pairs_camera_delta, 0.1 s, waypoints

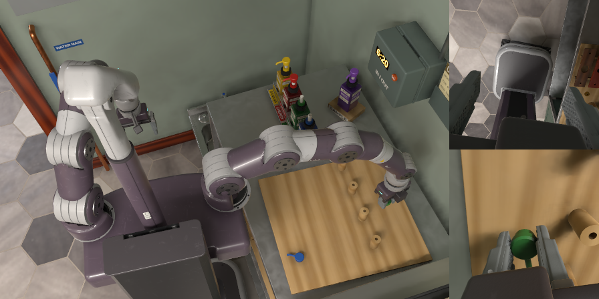R 526 168 1556, 9 54 84, -87 44 -20, 28. L -284 -56 1605, 8 54 84, 98 -20 4, 94. Base. Camera 1511, -8 -54 -84

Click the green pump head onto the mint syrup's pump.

R: position x=-59 y=-90 z=+9 rotation rx=-1.3 ry=-9.7 rz=-14.0 grip=-10 | L: position x=+0 y=-1 z=+1 rotation rx=+0.0 ry=+0.1 rz=+0.0 | base forward=+0 left=+0 turn_left=+0.0
